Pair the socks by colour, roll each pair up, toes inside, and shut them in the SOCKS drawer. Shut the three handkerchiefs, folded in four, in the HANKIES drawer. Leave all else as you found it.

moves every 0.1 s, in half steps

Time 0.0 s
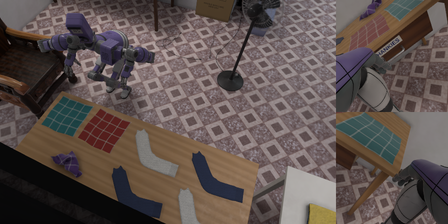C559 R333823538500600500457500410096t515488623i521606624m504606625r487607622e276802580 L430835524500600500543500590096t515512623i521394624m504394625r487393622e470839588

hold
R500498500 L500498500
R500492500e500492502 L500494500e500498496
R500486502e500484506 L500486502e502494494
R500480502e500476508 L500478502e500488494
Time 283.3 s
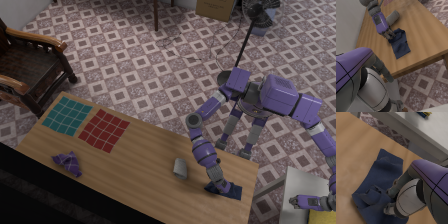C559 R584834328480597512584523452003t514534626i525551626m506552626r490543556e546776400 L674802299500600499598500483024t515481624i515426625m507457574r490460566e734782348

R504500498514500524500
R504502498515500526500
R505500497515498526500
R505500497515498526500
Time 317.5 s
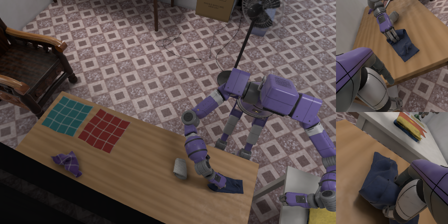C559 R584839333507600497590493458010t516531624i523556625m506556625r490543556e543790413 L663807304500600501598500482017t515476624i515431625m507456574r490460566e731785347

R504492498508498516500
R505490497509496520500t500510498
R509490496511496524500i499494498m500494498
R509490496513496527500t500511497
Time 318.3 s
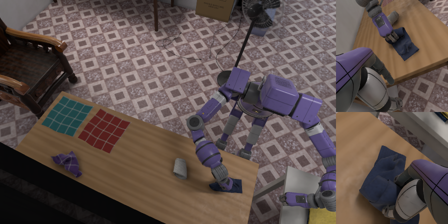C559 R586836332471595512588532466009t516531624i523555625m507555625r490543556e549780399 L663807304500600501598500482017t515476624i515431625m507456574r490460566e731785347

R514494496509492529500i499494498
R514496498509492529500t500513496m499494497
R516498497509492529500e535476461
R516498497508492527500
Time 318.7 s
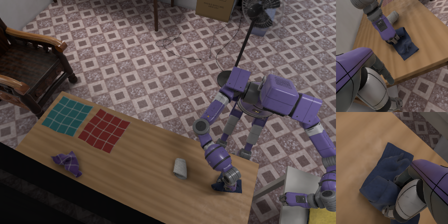C559 R589835332450585515581553474009t516530625i523555625m507554625r490543556e556776391 L663807304500600501598500482017t515476624i515431625m507456574r490460566e731785347

R518500496508492527500
R521502497509490529500
R521504497509490529500
R523506498507490528500
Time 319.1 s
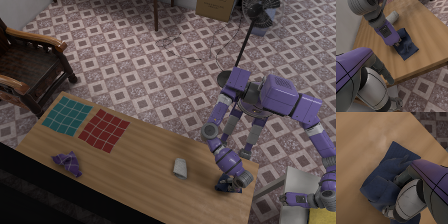C559 R592834331432571517569570483009t516530624i523554625m507554625r490543556e566774383 L663807304500600501598500482017t515476624i515431625m507456574r490460566e731785347

R525506497506490526500
R522506496504492522500
R519506498504494518500
R513506500502494513500
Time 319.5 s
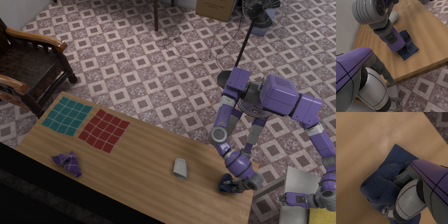C559 R596835330420558515557582490009t516530624i523554625m507554625r490543556e576773379 L663807304500600501598500482017t515476624i515431625m507456574r490460566e731785347

R507502501501496506500
hold
hold
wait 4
R504502498
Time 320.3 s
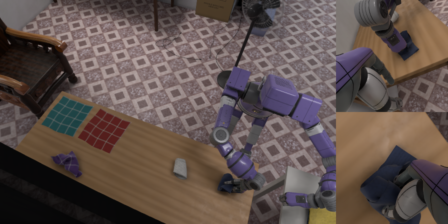C559 R597835330418556513555583491009t516530624i523554625m507554625r490543556e578774378 L663807304500600501598500482017t515476624i515431625m507456574r490460566e731785347

R508502498501498502500
R511502499501496502500
R511502499
R511502499500496500500
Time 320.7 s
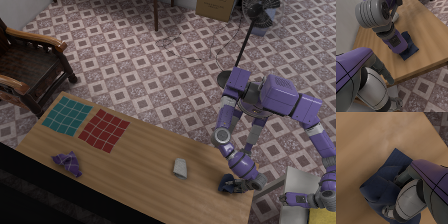C559 R599836330417555512554584493009t516530624i523554625m507554625r490543556e579774377 L663807304500600501598500482017t515476624i515431625m507456574r490460566e731785347

R508502498
R506502499
hold
R500500500
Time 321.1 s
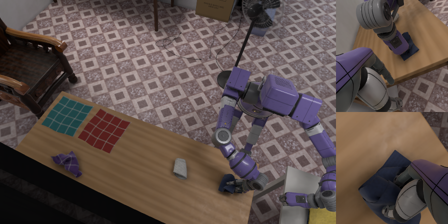C559 R600836330417555511555584493009t516530624i523554625m507554625r490543556e580774377 L663807304500600501598500482017t515476624i515431625m507456574r490460566e731785347

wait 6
R503498501t500512497i500496499m499496498r500500501
R504494500t500505499i500503500m500504500r500498504
R506494499t499497499i500511500m500512500r500498508
R506494499t499494500i500513500m500513500r500500507
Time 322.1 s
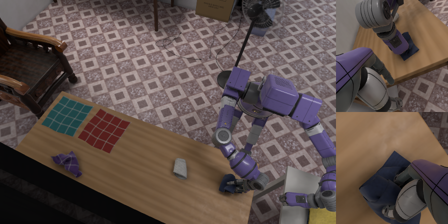C559 R601835330417555511555583493014t516530624i523559625m506560625r490541560e581774377 L663807304500600501598500482017t515476624i515431625m507456574r490460566e731785347

R506494499t499493500i500512500m500511500r500499506
R504494500t499496500i500506500m500507500
R502496499t500499500i500501500m500504500
hold
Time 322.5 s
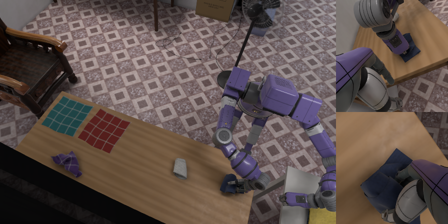C559 R602834330417555511555583493032t515524624i524570625m506571625r490540566e581773377 L663807304500600501598500482017t515476624i515431625m507456574r490460566e731785347

R500500500
Rt500504500m500499500
Rt501508498i500497499m500497499r500500498
Rt501511498i500495499m500495499r500500497
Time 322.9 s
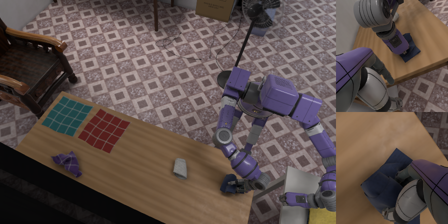C559 R602834330417555511555584493024t515530623i524568625m506570625r490540565e581773377 L663807304500600501598500482017t515476624i515431625m507456574r490460566e731785347

Rt500507498i500496499r500500497
Rt500502500i500499500m500498500r500500497
Rr500500497
Rt500498501r500500497
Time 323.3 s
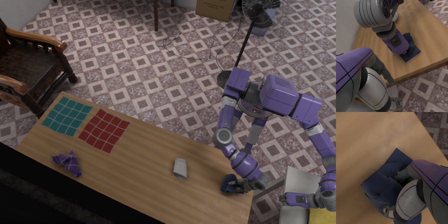C559 R602834330417555511555584493019t515533623i524566625m506568624r490540561e581773377 L663807304500600501598500482017t515476624i515431625m507456574r490460566e731785347

Rt500498501r500501498
R511496499t500496501i500502501m500502501r500501500
R527492496t500488501i500510501m500509501r500500503
R535484495499500498500t500480501i500517501m500515501r500499506
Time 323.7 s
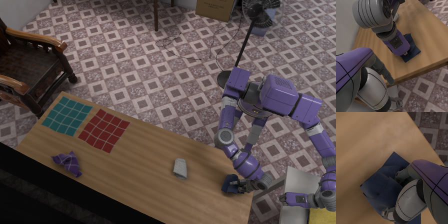C559 R606833329417555511555583493034t515524624i524573626m506574626r490541562e584773376 L663807304500600501598500482017t515476624i515431625m507456574r490460566e731785347

R533476495498500492500t500481500i500516500m500515500
R525470497497502484500r500500503
R517466499495504476500
R508466498495504471500
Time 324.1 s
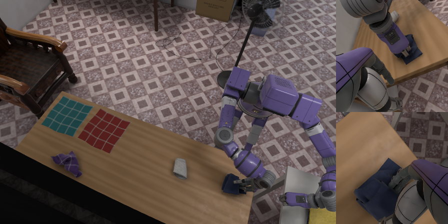C559 R611826329426567511566575490062t515509624i524585626m506586625r490540566e582771376 L663807304500600501598500482017t515476624i515431625m507456574r490460566e731785347

R502468499495504471500
R496472500495504471500
R490476502495504471500
R484478503495504471500
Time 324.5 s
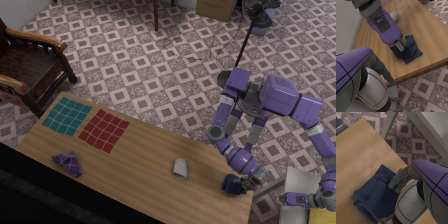C559 R611821329443581509580558485062t515509624i524586626m506586625r490540566e573771379 L663807304500600501598500482017t515476624i515431625m507456574r490460566e731785347

R481480502495504471500
R477480502495504471500
R473482504494504469500
R471486505494504469500
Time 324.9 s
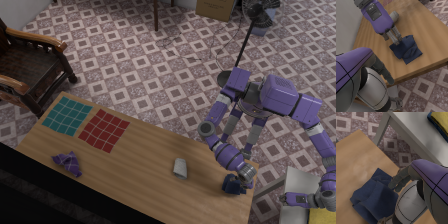C559 R606817329463593507591538481062t515509624i524586626m506586625r490540566e562773386 L663807304500600501598500482017t515476624i515431625m507456574r490460566e731785347

R471488505493502472500
R473492504493502472500
R473496504495504471500
R474500506495504471500
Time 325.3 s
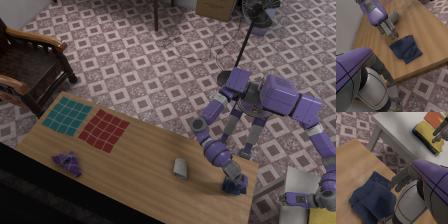C559 R601816330484599503596516477062t515509624i524586626m506586625r490540566e553778394 L663807304500600501598500482017t515476624i515431625m507456574r490460566e731785347

R473500504493504472500
R475500503492502473500
R475502503493502472500
R473504504493504470500
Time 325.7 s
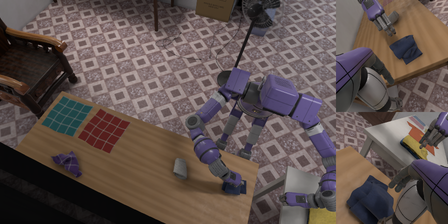C559 R596816331506600498597494475062t515509624i524586626m506586625r490540566e548784402 L663807304500600501598500482017t515476624i515431625m507456574r490460566e731785347

R471506505493504470500e480522538
R471508505492502473500
R471508505492502473500
R471512505493502470500
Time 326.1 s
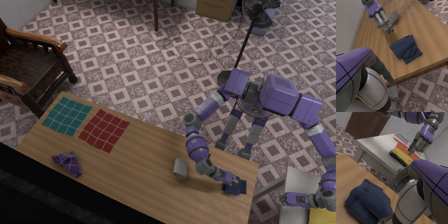C559 R591817332527596491592471474062t515509624i524586626m506586625r490540566e545789409 L663807304500600501598500482017t515476624i515431625m507456574r490460566e731785347

R471512505493502470500
R474514506493502472500
R476514505493502477500
R479512503496502482500
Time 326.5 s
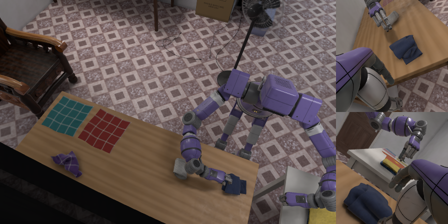C559 R586820332545588486584453475062t515509624i524586626m506586625r490540566e545795414 L663807304500600501598500482017t515476624i515431625m507456574r490460566e731785347

R484510503498502486500
R492506502498502490500
R496504500
hold
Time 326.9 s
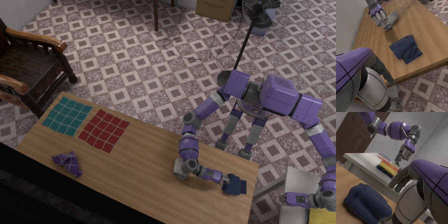C559 R584821333550585484581447475062t515509624i524586626m506586625r490540566e546797415 L663807304500600501598500482017t515476624i515431625m507456574r490460566e731785347

hold
R503500501t500501500i500499500m500499500
R513500500502500504500
R524500500503500505500
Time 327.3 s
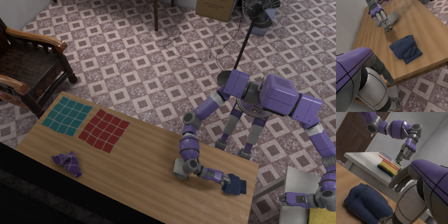C559 R586821333549586485582449474061t515509624i524585626m506585625r490540566e546797415 L663807304500600501598500482017t515476624i515431625m507456574r490460566e731785347

R536502501501498506500m500499500
R545504501502498510500
R548508499503500512500
R546510498503500512500e503496492
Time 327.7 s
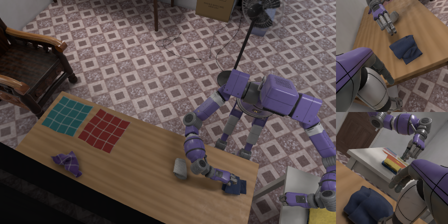C559 R595823333542590487586456474060t515509624i524585626m506585625r490540566e547798414 L663807304500600501598500482017t515476624i515431625m507456574r490460566e731785347

R540518496503500507500e505500491
R533526495
R527534496500500500500
R521538497
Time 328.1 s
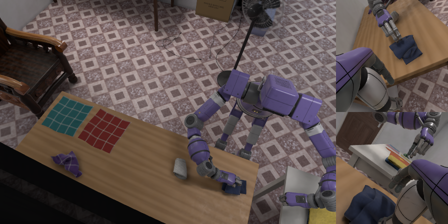C559 R602829332540591488587458473060t515509624i524585626m506585625r490540566e549800413 L663807304500600501598500482017t515476624i515431625m507456574r490460566e731785347

R514534498
R508526498
R504516500
hold
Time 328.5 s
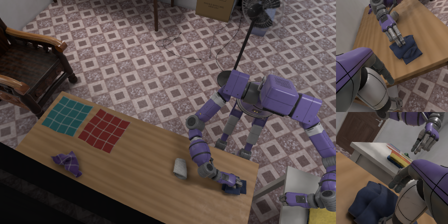C559 R604834332540591488587458473060t515509624i524585626m506585625r490540566e551802413 L663807304500600501598500482017t515476624i515431625m507456574r490460566e731785347

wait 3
Rt500503500i500498500m500497500
R499500498t500505500i500496500m500495500
Rt500505500i500496500m500495500
Rt500505500i500495500m500495500
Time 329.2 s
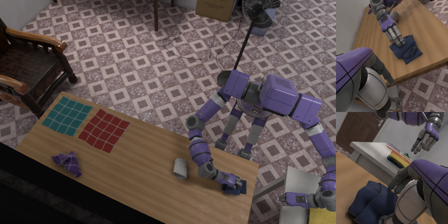C559 R604834331540591488587458473052t515513624i524581626m506580625r490540566e551802412 L663807304500600501598500482017t515476624i515431625m507456574r490460566e731785347

Rt500504500i500495500m500495500
Rt500504500i500495500m500495500
Rt500504500i500494500m500495500
Ri500494500m500495500
